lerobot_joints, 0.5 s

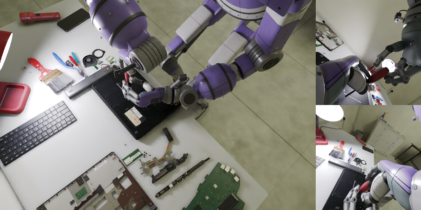R joints 117 5 -109 95 86 -106 -161, 410 -24 161, 3 2 -100, -25 -97 -2, 40, tips 15 19 124, 24 74 125, 6 74 125, -10 40 66. L joints 20 7 -18 88 134 -31 -50, 415 -26 106, 21 -98 -2, -98 -21 -5, 9, tips 16 -30 125, 21 -54 125, 4 -54 125, -10 -34 100. Torso joints 230. Base. Camera 655 340 788, -35 -30 -89, -76 65 8
{"right_j1.pos": 116.5, "right_j2.pos": 5.4, "right_j3.pos": -108.9, "right_j4.pos": 95.4, "right_j5.pos": 86.1, "right_j6.pos": -106.0, "right_j7.pos": -161.0, "right_grip.pos": 42, "right_thumb_x.pos": 15.2, "right_thumb_y.pos": 18.9, "right_thumb_z.pos": 123.9, "right_index_x.pos": 23.7, "right_index_y.pos": 73.8, "right_index_z.pos": 125.5, "right_middle_x.pos": 5.8, "right_middle_y.pos": 74.1, "right_middle_z.pos": 125.3, "right_ring_x.pos": -9.9, "right_ring_y.pos": 40.2, "right_ring_z.pos": 65.6, "left_j1.pos": 19.6, "left_j2.pos": 7.3, "left_j3.pos": -17.6, "left_j4.pos": 88.0, "left_j5.pos": 134.5, "left_j6.pos": -31.4, "left_j7.pos": -50.3, "left_grip.pos": 9, "left_thumb_x.pos": 15.9, "left_thumb_y.pos": -30.2, "left_thumb_z.pos": 124.7, "left_index_x.pos": 21.2, "left_index_y.pos": -54.4, "left_index_z.pos": 125.4, "left_middle_x.pos": 3.8, "left_middle_y.pos": -54.3, "left_middle_z.pos": 125.0, "left_ring_x.pos": -10.0, "left_ring_y.pos": -34.2, "left_ring_z.pos": 99.7, "t1.pos": 229.9, "forward.pos": 0.0, "left.pos": 0.0, "turn_left.pos": 0.0}

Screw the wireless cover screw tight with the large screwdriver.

{"right_j1.pos": 116.0, "right_j2.pos": 5.3, "right_j3.pos": -108.8, "right_j4.pos": 94.3, "right_j5.pos": 85.9, "right_j6.pos": -105.5, "right_j7.pos": -161.2, "right_grip.pos": 17, "right_thumb_x.pos": 15.2, "right_thumb_y.pos": 31.8, "right_thumb_z.pos": 124.3, "right_index_x.pos": 23.7, "right_index_y.pos": 60.8, "right_index_z.pos": 125.5, "right_middle_x.pos": 6.5, "right_middle_y.pos": 63.1, "right_middle_z.pos": 125.0, "right_ring_x.pos": -9.9, "right_ring_y.pos": 40.4, "right_ring_z.pos": 65.7, "left_j1.pos": 19.6, "left_j2.pos": 7.3, "left_j3.pos": -17.6, "left_j4.pos": 88.0, "left_j5.pos": 134.4, "left_j6.pos": -31.4, "left_j7.pos": -50.3, "left_grip.pos": 10, "left_thumb_x.pos": 15.9, "left_thumb_y.pos": -30.0, "left_thumb_z.pos": 123.9, "left_index_x.pos": 21.3, "left_index_y.pos": -54.6, "left_index_z.pos": 125.4, "left_middle_x.pos": 3.7, "left_middle_y.pos": -53.6, "left_middle_z.pos": 124.2, "left_ring_x.pos": -10.0, "left_ring_y.pos": -34.1, "left_ring_z.pos": 99.7, "t1.pos": 229.9, "forward.pos": 0.0, "left.pos": 0.2, "turn_left.pos": 0.0}
